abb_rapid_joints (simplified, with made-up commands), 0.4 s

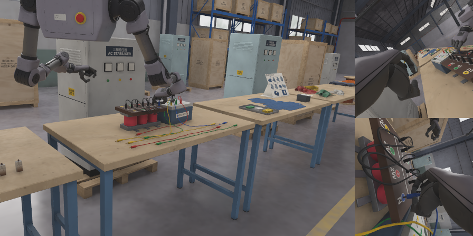R joints 20 18 67 77 -67 -119, 580 -260 156, 58 21 -79, 1 96 26, 0, tips 11 35 109, 21 53 111, 5 45 63, -12 43 56, -28 40 51. L joints -3 13 112 63 -51 -45, 513 172 285, 43 -43 -80, -61 51 -60, 10, tips 15 -29 108, 22 -64 109, 5 -44 75, -11 -40 66, -27 -37 59. Torso joints 711. Base. Camera -1229 -610 552, 96 12 -26, 14 -99 7
T_ROB_R: MoveAbsJ [19.6,17.9,67.3,77.1,-66.8,-118.7], v10, fine, tool0;
T_ROB_R: g_MoveTo 0.0;
T_ROB_R: Set_thumb [10.8,34.8,108.6];
T_ROB_R: Set_index [21.4,53.5,110.6];
T_ROB_R: Set_middle [5.0,44.7,63.0];
T_ROB_R: Set_ring [-11.8,42.7,56.1];
T_ROB_R: Set_little [-27.8,40.3,51.2];
T_ROB_L: MoveAbsJ [-2.6,12.9,112.5,62.6,-50.7,-45.1], v10, fine, tool0;
T_ROB_L: g_MoveTo 9.9;
T_ROB_L: Set_thumb [15.2,-28.9,108.0];
T_ROB_L: Set_index [22.4,-63.8,109.1];
T_ROB_L: Set_middle [5.0,-43.8,74.6];
T_ROB_L: Set_ring [-11.3,-39.9,66.4];
T_ROB_L: Set_little [-27.0,-37.4,59.3];
Set_torso [710.5];
Set_base [0.0,0.0,0.0];

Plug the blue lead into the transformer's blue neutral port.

T_ROB_R: MoveAbsJ [26.8,15.8,59.6,66.7,-75.3,-105.0], v150, fine, tool0;
T_ROB_R: Set_thumb [18.3,54.1,97.2];
T_ROB_R: Set_index [20.4,35.1,97.1];
T_ROB_R: Set_middle [5.0,44.5,63.1];
T_ROB_R: Set_ring [-11.5,41.8,55.9];
T_ROB_R: Set_little [-27.8,40.3,51.3];
T_ROB_L: MoveAbsJ [-2.8,12.9,112.6,62.5,-50.7,-45.0], v10, fine, tool0;
T_ROB_L: g_MoveTo 10.1;
T_ROB_L: Set_thumb [15.1,-29.0,108.0];
T_ROB_L: Set_index [22.7,-64.2,109.2];
T_ROB_L: Set_middle [5.0,-43.7,74.9];
T_ROB_L: Set_ring [-11.3,-40.2,66.8];
T_ROB_L: Set_little [-27.5,-37.3,59.4];
